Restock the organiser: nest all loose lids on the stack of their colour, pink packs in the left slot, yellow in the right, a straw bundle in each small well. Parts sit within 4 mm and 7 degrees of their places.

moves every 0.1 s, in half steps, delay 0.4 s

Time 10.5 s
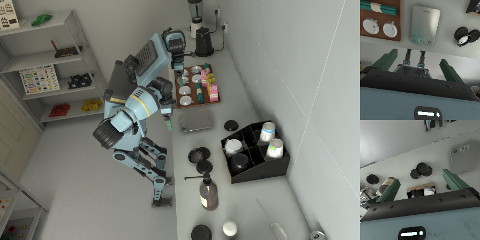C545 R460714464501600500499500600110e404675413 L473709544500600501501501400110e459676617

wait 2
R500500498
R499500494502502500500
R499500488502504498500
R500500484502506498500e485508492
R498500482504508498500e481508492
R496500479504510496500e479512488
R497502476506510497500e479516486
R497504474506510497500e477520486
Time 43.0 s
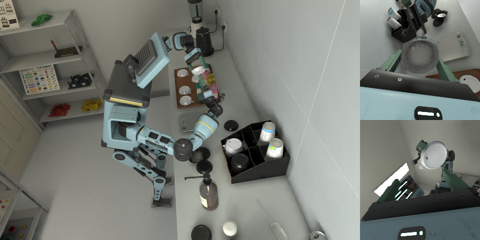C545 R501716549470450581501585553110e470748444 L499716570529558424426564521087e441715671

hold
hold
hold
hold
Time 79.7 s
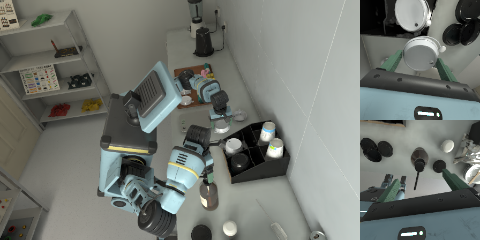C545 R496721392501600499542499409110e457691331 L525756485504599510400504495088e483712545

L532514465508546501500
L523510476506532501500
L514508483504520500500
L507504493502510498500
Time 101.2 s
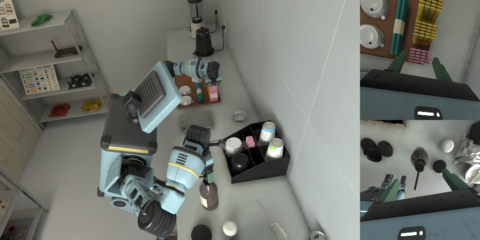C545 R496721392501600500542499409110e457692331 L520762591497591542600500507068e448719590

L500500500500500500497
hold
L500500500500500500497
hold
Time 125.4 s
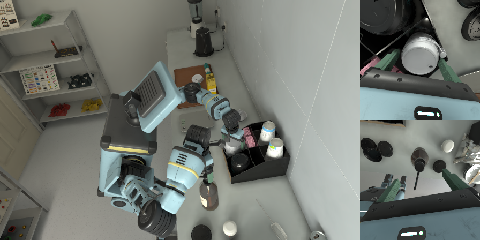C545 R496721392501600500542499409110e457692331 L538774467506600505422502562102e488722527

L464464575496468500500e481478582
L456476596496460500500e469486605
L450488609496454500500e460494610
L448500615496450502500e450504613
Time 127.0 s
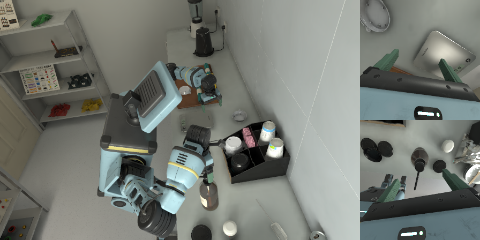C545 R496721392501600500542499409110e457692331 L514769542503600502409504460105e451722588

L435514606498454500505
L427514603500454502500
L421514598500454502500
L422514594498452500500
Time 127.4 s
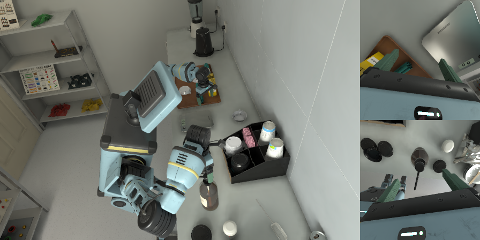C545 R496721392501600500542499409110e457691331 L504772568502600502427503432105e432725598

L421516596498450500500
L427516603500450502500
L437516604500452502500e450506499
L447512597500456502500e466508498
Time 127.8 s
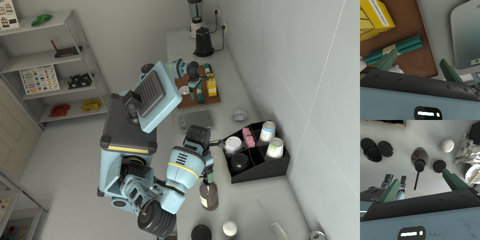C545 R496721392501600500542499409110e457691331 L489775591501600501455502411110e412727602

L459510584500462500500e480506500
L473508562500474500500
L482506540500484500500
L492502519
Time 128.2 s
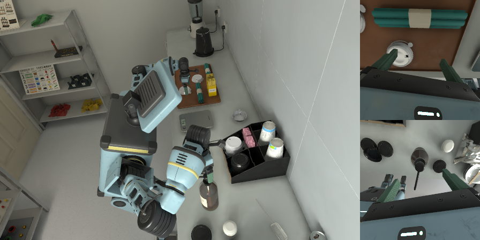C545 R496721392501600500542499409110e457692331 L473778613501600500491500400110e396728602

L499500506502498500500
L502500498
hold
L500500500500500500497
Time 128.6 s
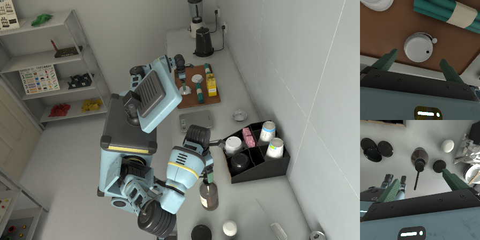C545 R496721392501600500542499409110e457692331 L466780627500600499513499401110e393728601

L500506500500500500496
L500516500
L502526498500502500497
L502536498
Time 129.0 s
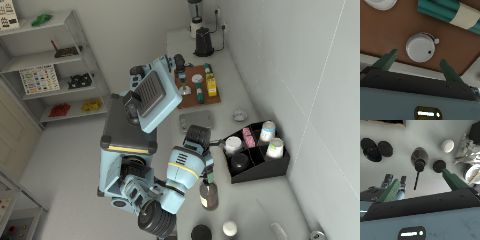C545 R496721392501600500542499409110e457692331 L466780628500600500514500401110e393728601

L502540498
L502538498
L500532498
L500524500
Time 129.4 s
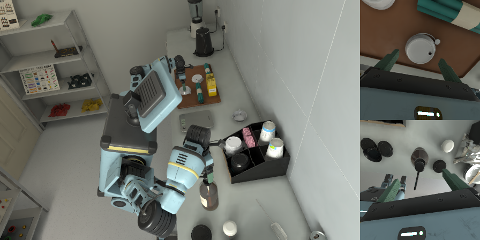C545 R496721392501600500542499409110e457692331 L467783628500600500513500401103e393728601

L500514500
L500508500
L500504500
hold
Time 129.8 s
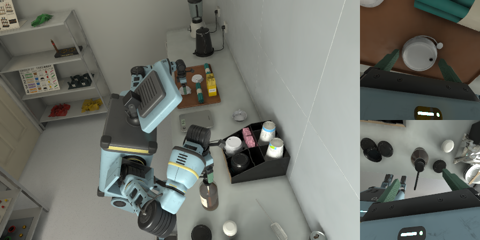C545 R496721392501600500542499409110e457692331 L467791627500600500513500401103e394728601

hold
L500500500500500500497
L500500500500500500496
hold
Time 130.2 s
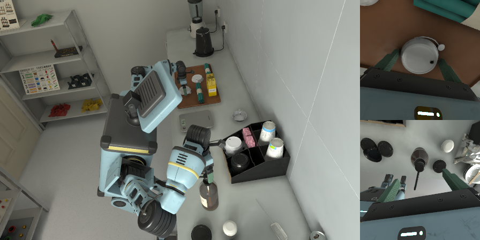C545 R496721392501600500542499409110e457692331 L467794627500600500513500401103e394728601

L500500500500500500497
hold
L500500500500500500497
hold
hold
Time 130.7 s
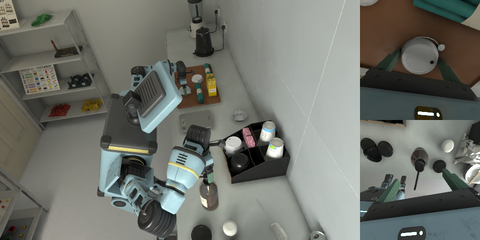C545 R496721392501600500542499409110e457692331 L467794627500600500513500401099e394728602

hold
hold
hold
L500500500500500500497
L500500500500500500496
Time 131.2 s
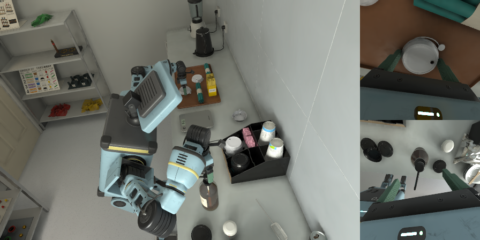C545 R496721392501600500542499409110e457692331 L467794627500600500513500401093e394728602

L500500500500500500509
L500500500500500500497
hold
hold
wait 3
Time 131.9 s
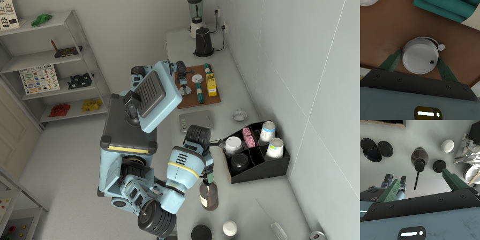C545 R496721392501600500542499409110e457692331 L467794627500600500513500401091e394728602

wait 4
L500492500
L500482498500502502500
L505472486500506502500
L515464469500514500500
L526460446498524500500
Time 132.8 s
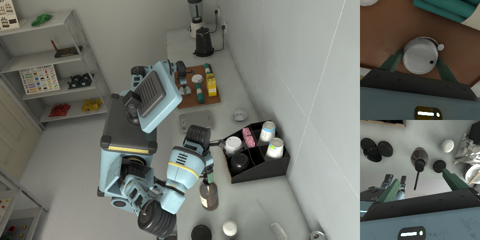C545 R496721392501600500542499409110e457692331 L467793627500600500513500401089e394728602

L536462425498534500500
L548468407500542500500
L557474395500548500500
L565478394500552500500
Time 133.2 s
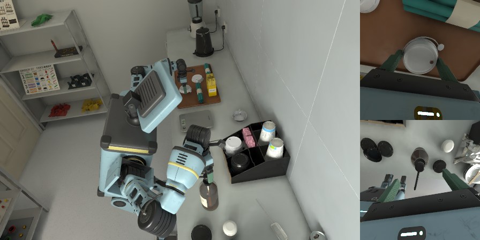C545 R496721392501600500542499409110e457692331 L469787623500600500506500400089e394728602

L569482399498552500500
L575482401498550500500
L575482401500550500500e593488492
L571482399500548500500
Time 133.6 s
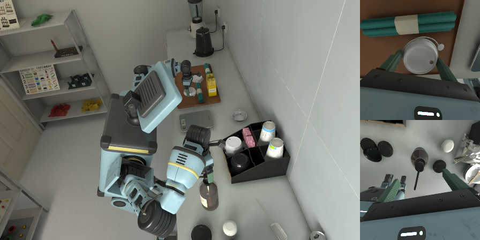C545 R496721392501600500542499409110e457692331 L480780602500600500473500404089e401728602

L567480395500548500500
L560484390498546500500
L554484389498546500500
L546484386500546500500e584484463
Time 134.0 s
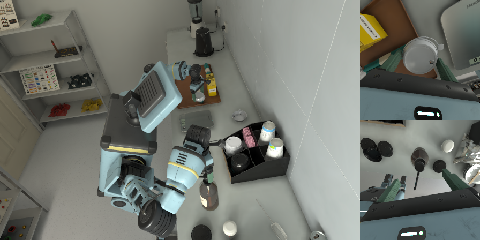C545 R496721392501600499542499409110e457692331 L495776580500600500438500421089e418727601

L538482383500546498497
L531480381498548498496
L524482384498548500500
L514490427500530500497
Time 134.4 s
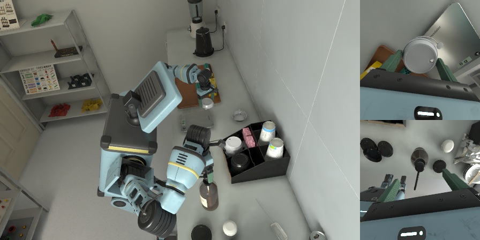C545 R496721392501600499542499409110e457691331 L508772556499600500415499448088e439725595

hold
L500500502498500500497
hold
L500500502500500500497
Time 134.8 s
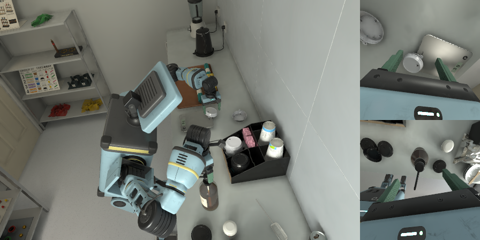C545 R496721392501600500542499409110e458692331 L514768531500600500402500480081e456722585

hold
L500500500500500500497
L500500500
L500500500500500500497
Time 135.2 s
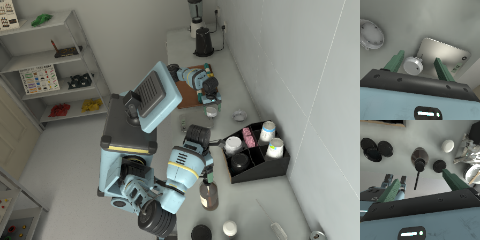C545 R496721392501600499542499409110e458692331 L514768530500600499402500481075e458722583

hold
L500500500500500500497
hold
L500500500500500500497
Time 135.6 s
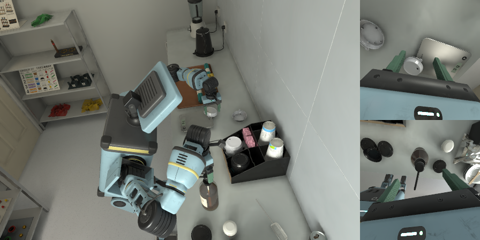C545 R496721392501600500542499409110e458692331 L514768530500600499402500481069e458722583

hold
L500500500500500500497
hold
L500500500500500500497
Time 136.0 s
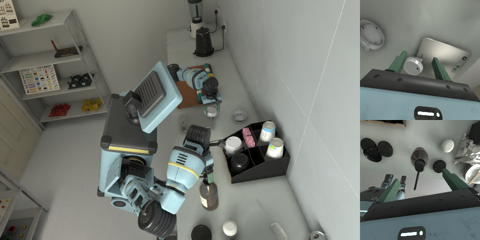C545 R496721392501600500542499409110e458692331 L514768530500600499402500481063e458722583

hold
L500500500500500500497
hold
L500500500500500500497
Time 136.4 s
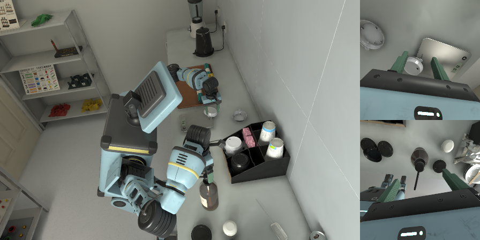C545 R496721392501600500542499409110e458692331 L514768530500600500402500482057e458722583

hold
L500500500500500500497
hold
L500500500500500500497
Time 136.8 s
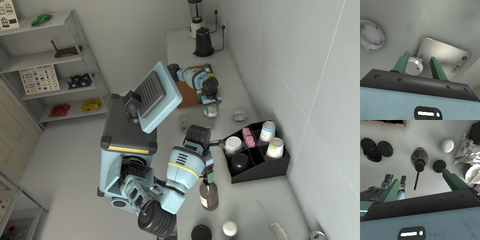C545 R496721392501600500542499409110e458692331 L514768530500600500402500482051e458722583

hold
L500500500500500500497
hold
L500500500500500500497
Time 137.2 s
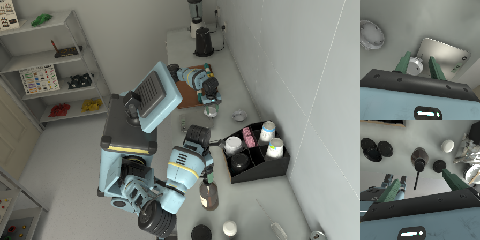C545 R496721392501600500542499409110e458692331 L514768530500600500402500482045e458722583

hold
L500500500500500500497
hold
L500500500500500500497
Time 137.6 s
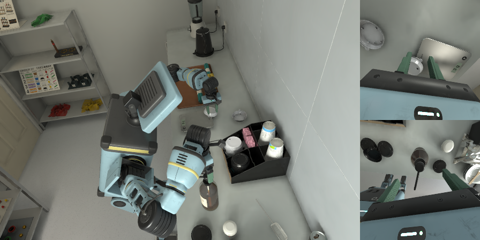C545 R496721392501600500542499409110e458692331 L514768530500600500402500482039e458722583

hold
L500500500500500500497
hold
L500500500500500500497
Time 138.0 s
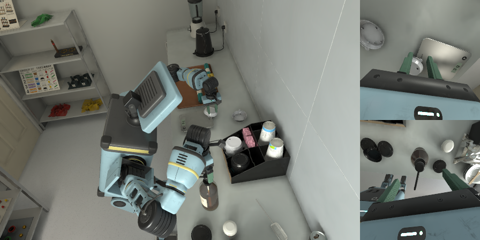C545 R496721392501600500542499409110e458692331 L514768530500600500402500482033e458722583

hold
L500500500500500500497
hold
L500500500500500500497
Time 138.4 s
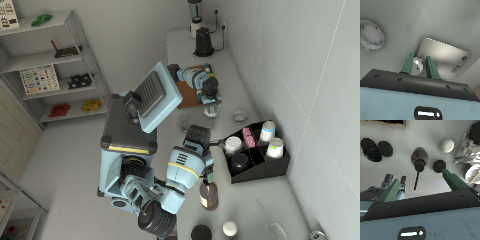C545 R496721392501600500542499409110e458692331 L514768530500600500402500482027e458722583

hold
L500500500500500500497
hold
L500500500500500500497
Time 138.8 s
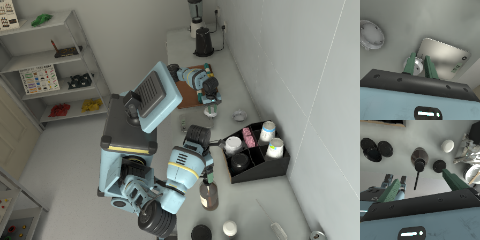C545 R496721392501600500542499409110e458692331 L514768530500600500402500482021e458722583

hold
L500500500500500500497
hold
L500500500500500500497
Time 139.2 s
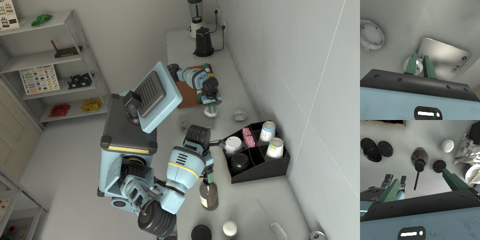C545 R496721392501600500542499409110e458692331 L514768530500600500402500482015e458722583

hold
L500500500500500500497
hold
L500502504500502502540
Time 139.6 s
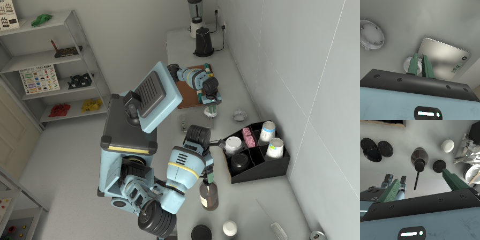C545 R496721392501600500542499409110e458692331 L514768530500600500402500482008e458722583

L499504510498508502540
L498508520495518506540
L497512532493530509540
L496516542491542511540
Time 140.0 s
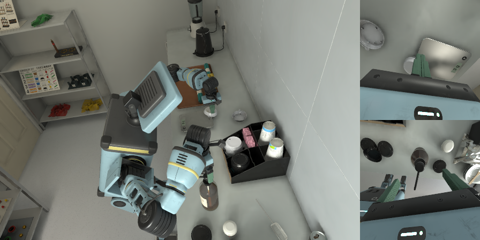C545 R496721392501600500542499409110e458692331 L514768530500600500402500482000e458722583

L495520552489550511540
L494522558487554513540
L494522560485556512539
L492520555485554512500
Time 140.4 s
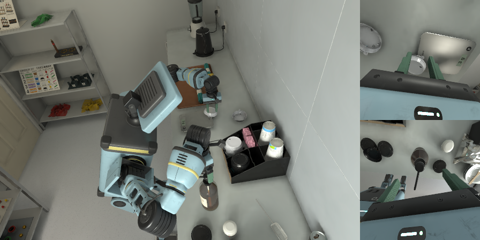C545 R496721392501600500542499409110e458692331 L514770536494600496400494499049e456723585

L495518550485546510500e498504502
L496514538487536507500
L497510526492526503500
L496506516494516503500
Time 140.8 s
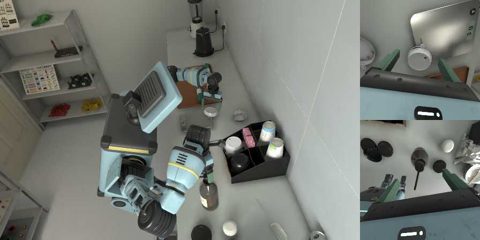C545 R496721392501600500542499409110e458692331 L512775548482598490409487539107e453727587

hold
hold
hold
L502506500502500498497
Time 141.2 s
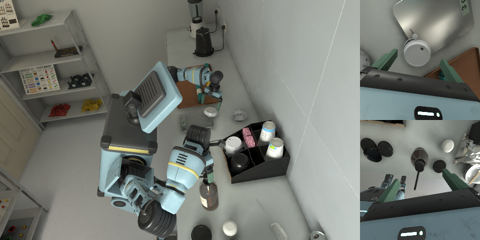C545 R496721392501600500542499409110e458692331 L511778555474596487422487562110e452728588

L502514500502502498496
L500526500500504498500
L500536502500506498500
L500540502500504498500
